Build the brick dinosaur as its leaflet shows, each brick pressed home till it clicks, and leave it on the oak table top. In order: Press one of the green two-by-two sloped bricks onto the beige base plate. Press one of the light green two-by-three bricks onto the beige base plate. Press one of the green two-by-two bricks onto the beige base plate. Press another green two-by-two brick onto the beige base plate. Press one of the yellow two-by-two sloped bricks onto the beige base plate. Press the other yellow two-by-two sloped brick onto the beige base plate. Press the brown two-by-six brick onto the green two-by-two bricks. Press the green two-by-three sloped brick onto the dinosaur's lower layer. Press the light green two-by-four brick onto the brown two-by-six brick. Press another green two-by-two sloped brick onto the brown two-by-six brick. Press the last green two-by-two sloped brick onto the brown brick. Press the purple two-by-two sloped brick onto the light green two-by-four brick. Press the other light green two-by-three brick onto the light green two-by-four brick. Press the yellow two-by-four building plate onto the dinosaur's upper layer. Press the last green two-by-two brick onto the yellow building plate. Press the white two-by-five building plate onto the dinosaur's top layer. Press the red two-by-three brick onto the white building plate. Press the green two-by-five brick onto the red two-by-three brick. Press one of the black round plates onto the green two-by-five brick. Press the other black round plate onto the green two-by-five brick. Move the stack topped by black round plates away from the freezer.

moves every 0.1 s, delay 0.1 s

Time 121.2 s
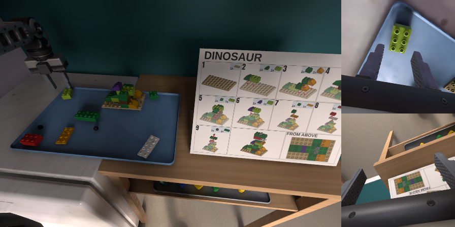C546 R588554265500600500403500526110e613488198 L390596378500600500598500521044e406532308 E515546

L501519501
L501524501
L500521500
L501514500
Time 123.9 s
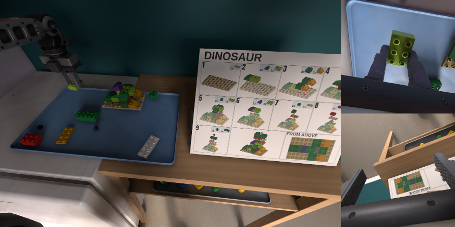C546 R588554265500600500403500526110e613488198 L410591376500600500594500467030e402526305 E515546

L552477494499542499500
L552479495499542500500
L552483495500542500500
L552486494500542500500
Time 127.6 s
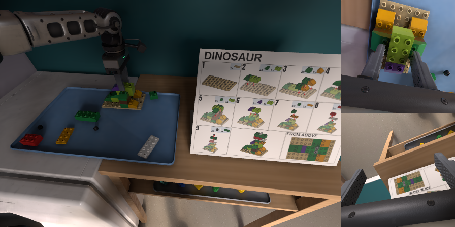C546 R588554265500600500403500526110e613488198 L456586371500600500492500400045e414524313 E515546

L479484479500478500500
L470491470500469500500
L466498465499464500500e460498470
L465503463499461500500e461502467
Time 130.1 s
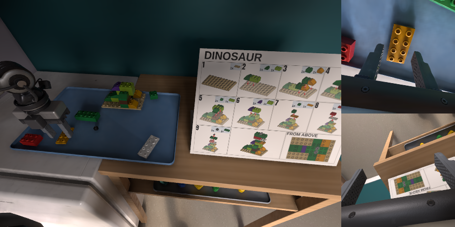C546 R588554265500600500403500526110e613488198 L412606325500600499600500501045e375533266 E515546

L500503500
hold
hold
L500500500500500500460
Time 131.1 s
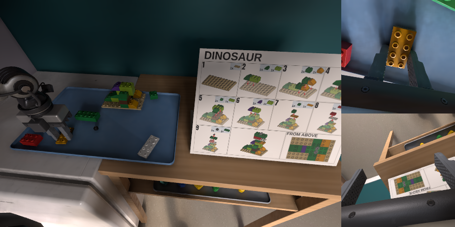C546 R588554265500600500403500526110e613488198 L412608325500600500600500501031e375533266 E515546

L502485502500502500500
L510477510500511500500
L520474520500521500500
L529473530500530500500
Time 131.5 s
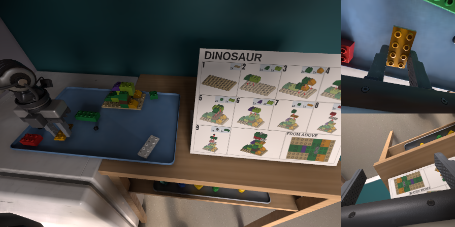C546 R588554265500600500403500526110e613488198 L414602326500600500600500494031e376532267 E515546

L535475535500535500500e520486543
L538476537500538500500e524482545
L537477537501538500500
L537478537501538500500
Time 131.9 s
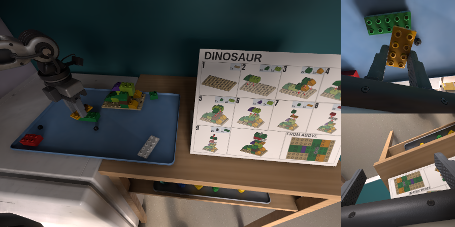C546 R588554265500600500403500526110e613488198 L428591340500600499585500448031e383527284 E515546

L537479537500538500500
L537482537500539500500
L537485537500539500500
L537489537501538499500
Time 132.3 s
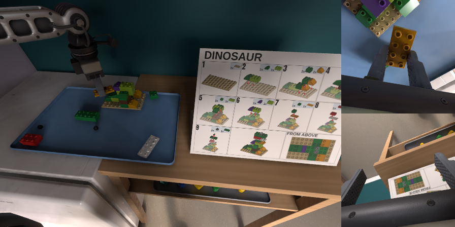C546 R588553265500600500403500526110e613488198 L443582356500600499544499410031e398521301 E515546

L534494534501535500500
L524505524501525500500
L513514513501514500500
L504514505500506500500
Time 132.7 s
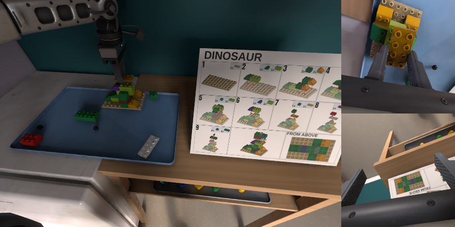C546 R588553265500600500403500526110e613488198 L457580370500600500497500400031e414521312 E515546

L500508502500502500500
L500504500
hold
hold
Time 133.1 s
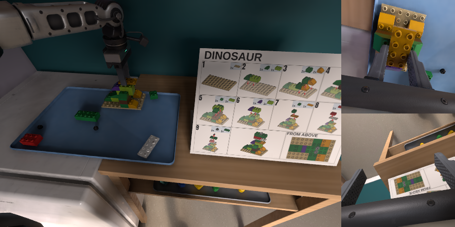C546 R588553265500600500403500526110e613488198 L458584371500600500491500400031e416523313 E515546

L499500500
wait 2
L499502500
L499505500
L499506500
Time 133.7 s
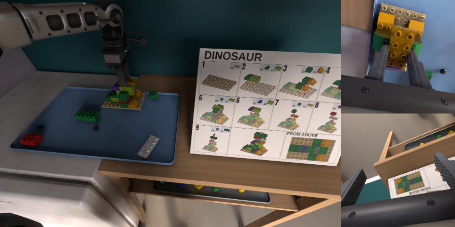C546 R588553265500600500403500526110e613488198 L458584371500600500491500400031e416523313 E515546

L500505500
L500506500
L500510500e501499500
L500514500e501503501
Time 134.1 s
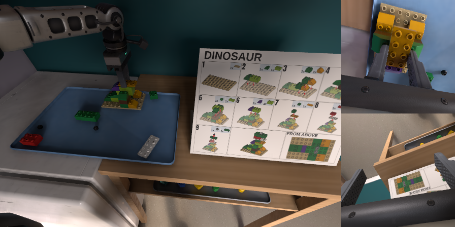C546 R588553265500600500403500526110e613488199 L458586371500600500491500400031e416523314 E515546

L500515500e501505501
hold
hold
L500508500
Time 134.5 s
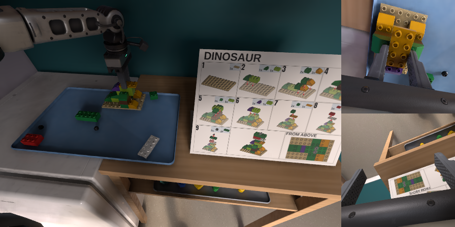C546 R588554265500600500403500526110e613488199 L458587372500600500491500400031e416524314 E515546

L500503500
L500502500
hold
L500501500
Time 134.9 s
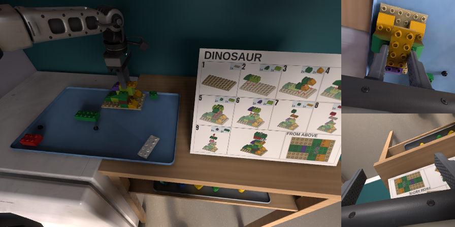C546 R588554265500600500403500526110e613488198 L458587371500600500491500400031e416523313 E515546

hold
L500501500500500500511
hold
L500498500
L500492500
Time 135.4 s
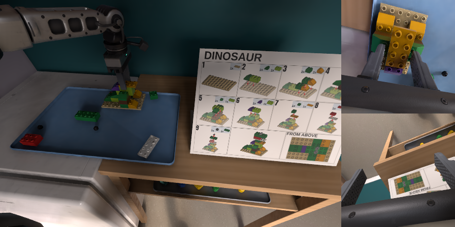C546 R588554265500600500403500526110e613488198 L458587371500600500491500400042e416523313 E515546

L503486501500499500504
L515485504500494500500
L531486509500489500500
L544492513500484500500
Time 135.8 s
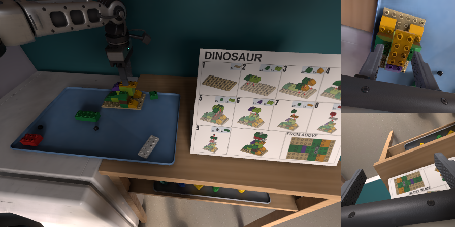C546 R588554265500600500403500526110e613488198 L462582372500600500497500400046e418522314 E515546

L550500514500481500500
L540517511500484500500
L525531507500490500500
L510534503
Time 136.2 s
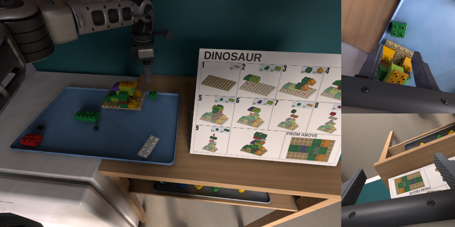C546 R588554265500600500403500526110e613488198 L481587378500600499522499402046e439525320 E515546

L503528501
L500517500
L500508500
L500503500
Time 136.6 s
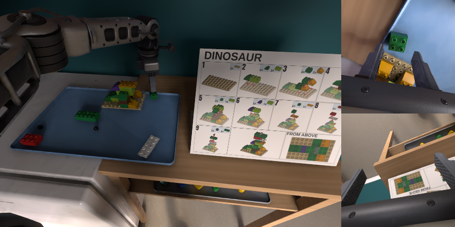C546 R588554265500600500403500526110e613488198 L482595378500600500522500403046e440529320 E515546

hold
hold
hold
L500509500500498500500
L500518501
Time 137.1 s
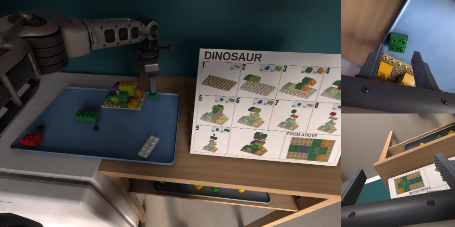C546 R588554265500600500403500526110e613488198 L482596378500600500522500403046e440530320 E515546

L500522501
L500519500500499500500
L500514500
L500507500
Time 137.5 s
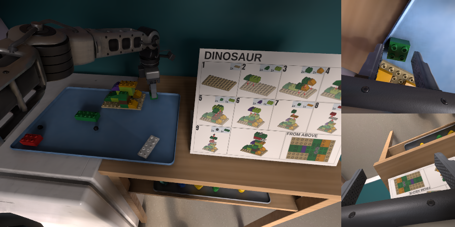C546 R588554265500600500403500526110e613488198 L482604378500600499525500403046e442534320 E515546

L500503500
hold
hold
L500499500500500500460
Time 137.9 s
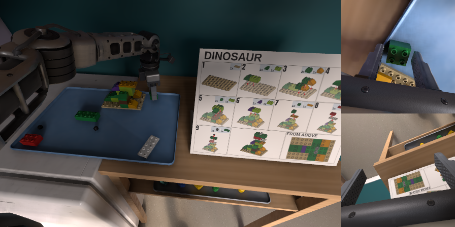C546 R588554265500600500403500526110e613488198 L482605378500600500525500403046e442535320 E515546

L500499500500500500460
L500500500500500500460
L500500500500500500490
L500500500500500500490
L500500500500500500490
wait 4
L500493500
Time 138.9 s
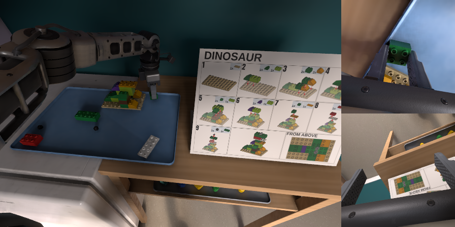C546 R588554265500600500403500526110e613488198 L482605378500600500525500403030e442535320 E515546

L500483500
L498465500500501500500
L494450498500502500500
L483443495500506500500e477469495
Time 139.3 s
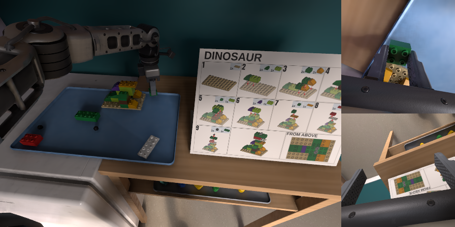C546 R588554265500600500403500526110e613488198 L481595378500600500524500403030e438528320 E515546

L470447492500511500500e468470492
L455462488500517500500e456479487
L446481486499521500500e451490483
L455502488499517500500
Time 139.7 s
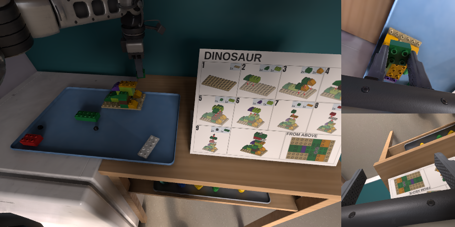C546 R588554265500600500403500526110e613488198 L469576375500600501509501400030e426519317 E515546

L473514493499510500500
L489515497
L498508500500501500500
L500503500
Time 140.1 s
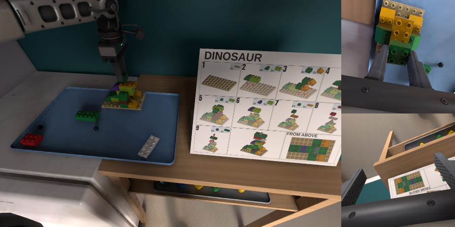C546 R588554265500600500403500526110e613488198 L456579371500600499491499400030e415520312 E515546

hold
L500501500500500500500
L500500501
hold
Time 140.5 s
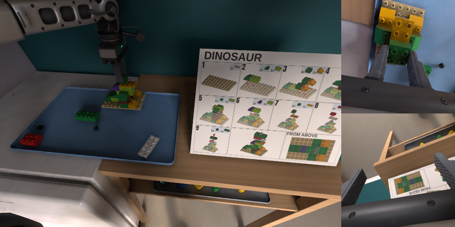C546 R588554265500600500403500526110e613488198 L456580371500600500491500400030e415521312 E515546

L500500500
L501502500
L500505500500501500500
L500505500
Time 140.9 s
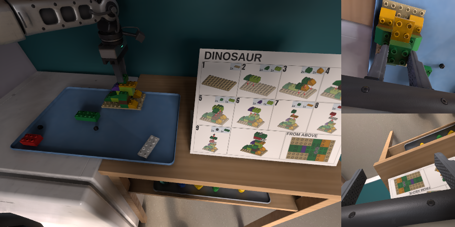C546 R588554265500600500403500526110e613488198 L456581371500600500491500400030e415521313 E515546

L500505500
L500507500
L500509500
L500511500
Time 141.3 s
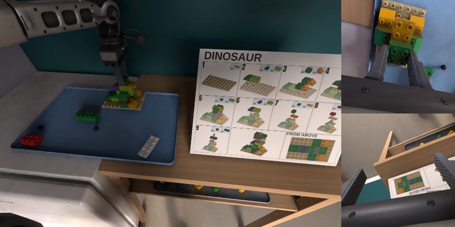C546 R588554265500600500403500526110e613488199 L456582372500600500490500400030e415522313 E515546

L500512500
hold
hold
L500506500
L500502500
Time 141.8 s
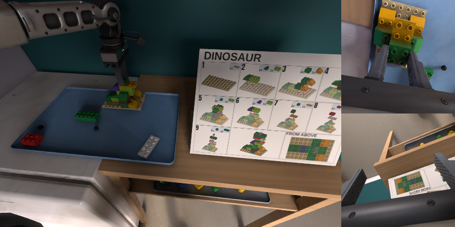C546 R588554265500600500403500526110e613488199 L456583372500600500490500400030e415522313 E515546

L500501500
L500501500500500500500
hold
hold
L500500500500500500511
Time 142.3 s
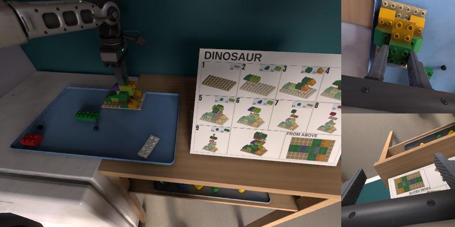C546 R588554265500600500403500526110e613488198 L456583372500600500490500400030e415522313 E515546

L500498500
L500491500
L502484498500498500504
L508483484500490500500
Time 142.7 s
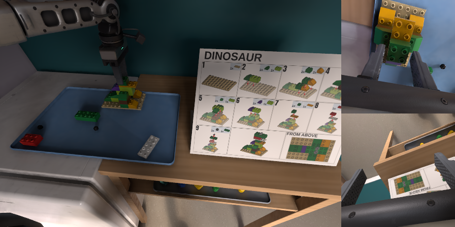C546 R588554265500600500403500526110e613488198 L456581371500600500491500400045e415521313 E515546

L515486468500481500500
L520494454500473500500
L524503447500468500500e485494490
L525512445500466500500e489495492
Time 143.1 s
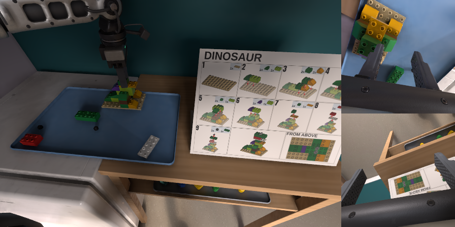C546 R588554265500600500403500526110e613488198 L464577354500600500527500404045e408518308 E515546

L525516445500465500500
L525518444499465499500
L525518445499466499500
L524519447499467500500
